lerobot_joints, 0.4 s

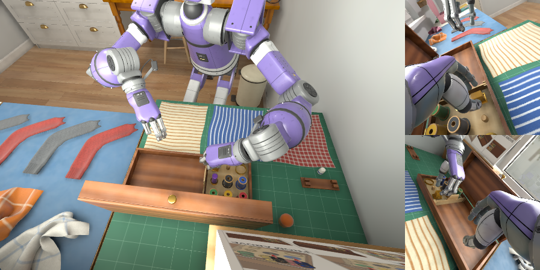R joints 99 23 -50 111 56 -81 19, 532 45 903, 11 13 -99, 63 76 17, 35, tips 15 22 124, 23 72 126, 6 72 125, -10 40 66. L joints 90 54 -40 87 102 -87 -42, 527 245 831, -16 -7 -98, -34 94 -1, 30, tips 15 -24 124, 24 -69 126, 7 -69 125, -10 -40 66. Torso joints 274. Base. Camera 815 311 1379, -54 -22 -81, -37 93 0
{"right_j1.pos": 98.6, "right_j2.pos": 23.2, "right_j3.pos": -49.6, "right_j4.pos": 111.4, "right_j5.pos": 56.5, "right_j6.pos": -80.5, "right_j7.pos": 19.4, "right_grip.pos": 37, "right_thumb_x.pos": 15.2, "right_thumb_y.pos": 22.0, "right_thumb_z.pos": 124.1, "right_index_x.pos": 23.5, "right_index_y.pos": 72.3, "right_index_z.pos": 125.8, "right_middle_x.pos": 6.0, "right_middle_y.pos": 71.9, "right_middle_z.pos": 125.1, "right_ring_x.pos": -10.0, "right_ring_y.pos": 40.2, "right_ring_z.pos": 65.7, "left_j1.pos": 90.2, "left_j2.pos": 54.2, "left_j3.pos": -40.3, "left_j4.pos": 86.9, "left_j5.pos": 102.0, "left_j6.pos": -87.2, "left_j7.pos": -41.5, "left_grip.pos": 31, "left_thumb_x.pos": 14.9, "left_thumb_y.pos": -24.4, "left_thumb_z.pos": 124.4, "left_index_x.pos": 23.7, "left_index_y.pos": -69.4, "left_index_z.pos": 125.7, "left_middle_x.pos": 6.6, "left_middle_y.pos": -69.0, "left_middle_z.pos": 125.2, "left_ring_x.pos": -9.8, "left_ring_y.pos": -39.9, "left_ring_z.pos": 65.5, "t1.pos": 273.6, "forward.pos": 0.0, "left.pos": 0.0, "turn_left.pos": 0.0}

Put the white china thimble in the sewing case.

{"right_j1.pos": 98.6, "right_j2.pos": 23.2, "right_j3.pos": -49.6, "right_j4.pos": 111.4, "right_j5.pos": 56.5, "right_j6.pos": -80.5, "right_j7.pos": 19.4, "right_grip.pos": 36, "right_thumb_x.pos": 15.1, "right_thumb_y.pos": 21.6, "right_thumb_z.pos": 124.0, "right_index_x.pos": 23.9, "right_index_y.pos": 72.5, "right_index_z.pos": 125.8, "right_middle_x.pos": 6.0, "right_middle_y.pos": 71.3, "right_middle_z.pos": 125.1, "right_ring_x.pos": -10.0, "right_ring_y.pos": 40.4, "right_ring_z.pos": 65.9, "left_j1.pos": 87.6, "left_j2.pos": 65.3, "left_j3.pos": -37.9, "left_j4.pos": 95.6, "left_j5.pos": 102.9, "left_j6.pos": -80.3, "left_j7.pos": -30.7, "left_grip.pos": 33, "left_thumb_x.pos": 15.0, "left_thumb_y.pos": -23.4, "left_thumb_z.pos": 124.3, "left_index_x.pos": 23.7, "left_index_y.pos": -70.1, "left_index_z.pos": 125.7, "left_middle_x.pos": 6.6, "left_middle_y.pos": -69.8, "left_middle_z.pos": 125.2, "left_ring_x.pos": -9.8, "left_ring_y.pos": -40.0, "left_ring_z.pos": 64.8, "t1.pos": 273.6, "forward.pos": 0.0, "left.pos": 0.0, "turn_left.pos": 0.0}
